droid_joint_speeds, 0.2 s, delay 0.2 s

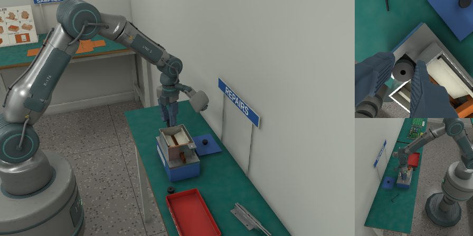R joints -27 35 98 0 47 167, 540 254 156, 0 -1 -100, 64 -77 0, 26. Torso joints 195. Base. Camera 438 -901 898, 9 84 -53, 99 -13 -3

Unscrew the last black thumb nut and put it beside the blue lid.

[0.01, -0.01, 0.02, 0.05, -0.02, -0.20, 0.78, 0.000, 0.000, 0.000, 0.00]
